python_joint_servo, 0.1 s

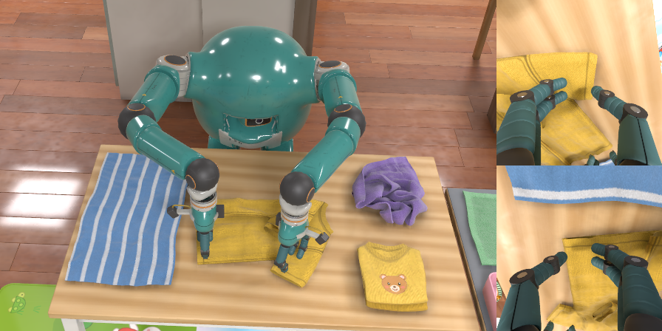R joints 137 43 -79 57 100 -99 -141, 659 -93 820, 0 -1 -100, -100 -10 1, 36, tips 0 -27 145, 12 26 146, -12 26 147. L joints 143 37 -97 39 -67 95 1, 696 110 825, 0 0 -100, 86 -50 0, 36, tips 0 27 146, 12 -26 146, -12 -26 147. Torso joints 220. Base. Camera 1634 23 1993, -73 -1 -68, -4 100 2
right.servo_j([2.391, 0.756, -1.384, 0.994, 1.750, -1.732, -2.463])
right.gripper.move(0.036)
right.move_thumb(0.000, -0.027, 0.145)
right.move_index(0.012, 0.026, 0.146)
right.move_middle(-0.012, 0.026, 0.147)
left.servo_j([2.498, 0.654, -1.692, 0.685, -1.174, 1.654, 0.015])
left.gripper.move(0.036)
left.move_thumb(0.000, 0.027, 0.146)
left.move_index(0.012, -0.026, 0.146)
left.move_middle(-0.012, -0.026, 0.147)
torso.move(0.220)
base.move(0.000, 0.000, 0.000)

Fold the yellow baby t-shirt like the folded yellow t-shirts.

right.servo_j([2.381, 0.743, -1.385, 0.971, 1.741, -1.723, -2.480])
right.move_index(0.012, 0.025, 0.147)
left.servo_j([2.484, 0.646, -1.694, 0.667, -1.180, 1.644, 0.002])
left.move_thumb(0.000, 0.027, 0.145)
left.move_index(0.012, -0.027, 0.146)
left.move_middle(-0.012, -0.026, 0.146)
